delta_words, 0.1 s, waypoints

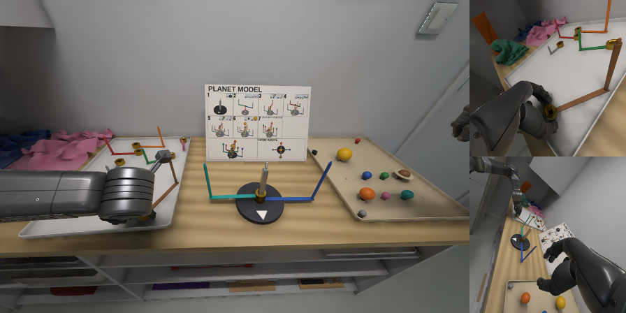R 436 132 232, -28 95 13, -87 -31 39, 42, tips 15 18 124, 24 75 125, 6 75 125, -10 40 66, -21 39 60. L -242 393 249, 7 98 19, 94 -1 -33, 42, tips 15 -18 124, 24 -76 126, 6 -76 125, -10 -40 66, -21 -40 59. Base. Head -6 20. Camera 1177, 2 61 79, 100 -3 0

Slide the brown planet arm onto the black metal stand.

R right 0 cw 1 close 1t500500500i500500500m500500500r500500501l500500500 L down 2 ccw 1 open 1t500500500i500500500m499500500r500500500l500500499 B500500500 E497499
